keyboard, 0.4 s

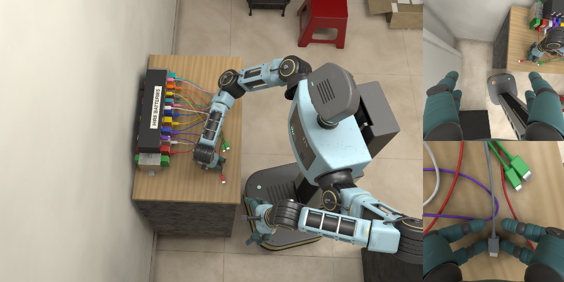R -23 1638 618, 10 97 23, 92 0 -39, 21, tips 19 -18 109, 19 19 109, -19 17 108, -19 -17 108. L 118 1282 281, -33 93 14, -1 -15 99, 112, tips 19 66 131, 19 -66 131, -19 -66 131, -19 66 131. Base. Camera 2435, -1 92 40, 100 1 0

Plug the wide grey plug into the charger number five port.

R> f2 k4 j2 middle 0 1 1 ring 0 -2 2
